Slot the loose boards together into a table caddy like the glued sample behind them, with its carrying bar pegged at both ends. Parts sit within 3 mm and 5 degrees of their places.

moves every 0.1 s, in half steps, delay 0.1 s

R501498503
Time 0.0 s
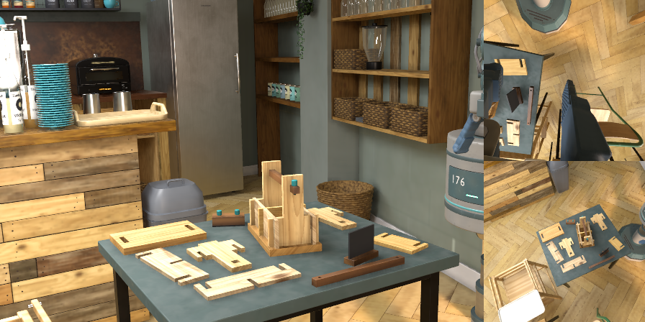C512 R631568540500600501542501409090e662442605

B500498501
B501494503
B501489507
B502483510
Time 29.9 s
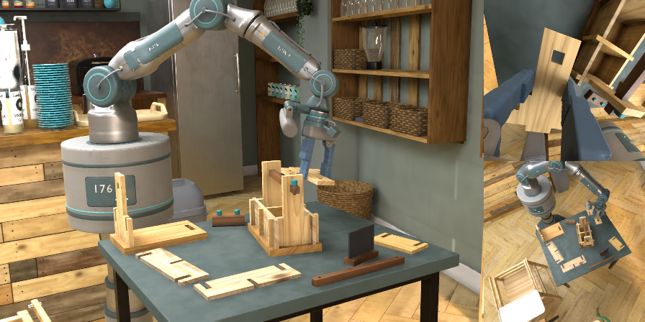C512 R538588627476597493409475468049e479473659

R432416502488526523500
R429434502486528524500
R425448502483528525500
R423458502483528525500
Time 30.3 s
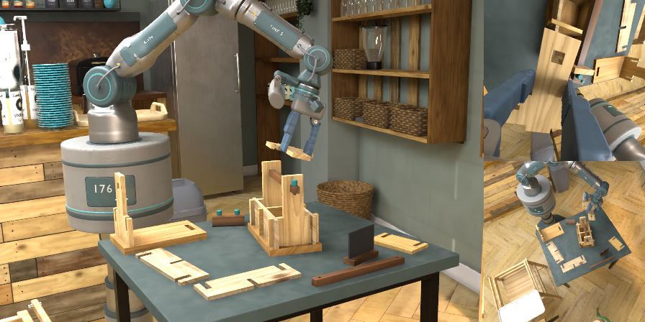C512 R525571627461591491409460488049e472464661

R424464500481528524500
R425466498477528524500
R427468499477526524500
R428472500475524523500
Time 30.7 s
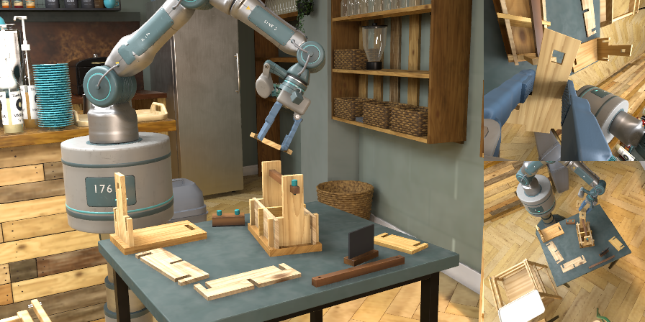C512 R509563626444582488417446512049e469460662

R430474496473524522500
R432480497471522521500
R435486496471520521500
R437500497469518522500
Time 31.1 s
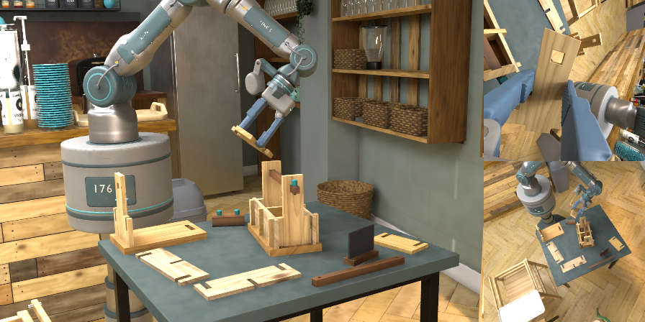C512 R495558625430570484430438537049e467458663

R439512496468518520500
R442520495466516519500
R445520494466514519500
R446522495466512519500
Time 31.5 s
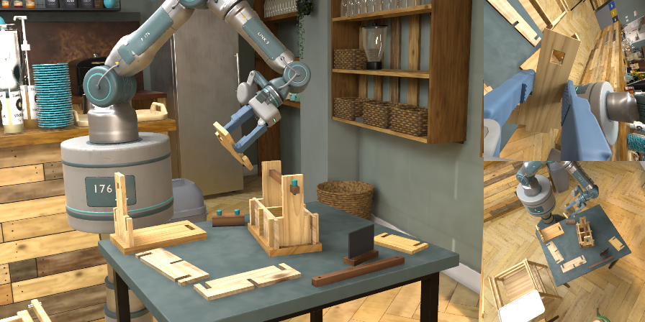C512 R483560624419555479445441559049e470460662

R449520494465510516500
R451520495463508515500
R454518494461506514500
R456516494461506514500
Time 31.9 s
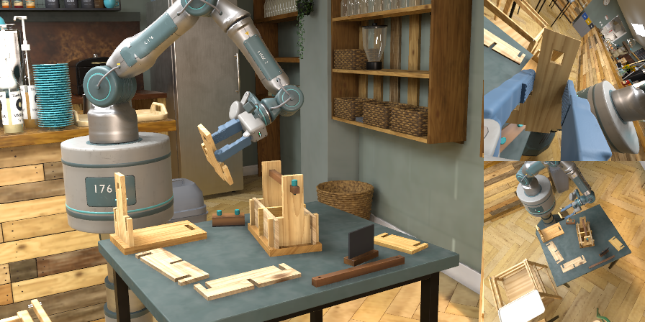C512 R472565622411538474457453577049e474466660

R459516493462504512500
R462516492462502512500
R465516494461500511500
R469524495461498511500
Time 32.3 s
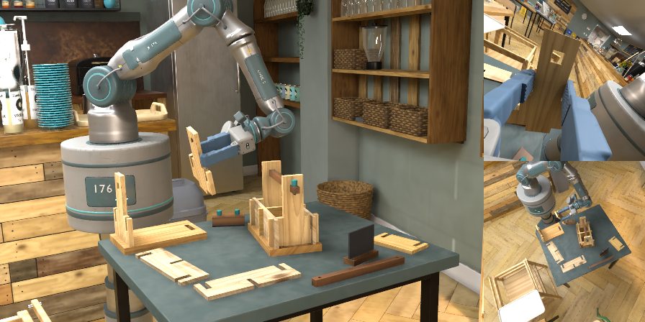C512 R464569620407520468464473589049e479474658

R470538496462496510500
R476556495469496509500
R482568495477496506500
R489564499487496503500
